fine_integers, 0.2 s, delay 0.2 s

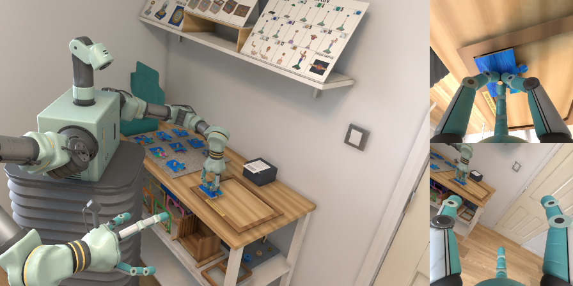R 304 -436 1144, 69 70 -19, 71 -70 2, 142, tips 0 -82 147, 71 41 147, -71 41 147. L 477 216 862, 0 -1 -100, 60 80 -1, 6, tips 0 8 146, 10 -6 146, -11 -7 146. Base. Camera 401 -1065 1710, 5 89 -44, 99 1 12
30362,-43647,114388,-19421,-8361,-16139,14210,0,-8181,14668,7069,4079,14675,-7069,4080,14674,47733,21630,86205,9954,29791,-202,619,0,827,14620,1008,-604,14615,-1134,-687,14607,0,0,0

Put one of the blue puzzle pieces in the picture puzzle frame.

30363,-43655,114385,-19420,-8372,-16148,14210,0,-8180,14669,7068,4079,14675,-7068,4079,14675,47468,21615,85362,9956,29786,-195,0,0,-247,14019,-392,96,13715,466,13,13607,6,-9,-5
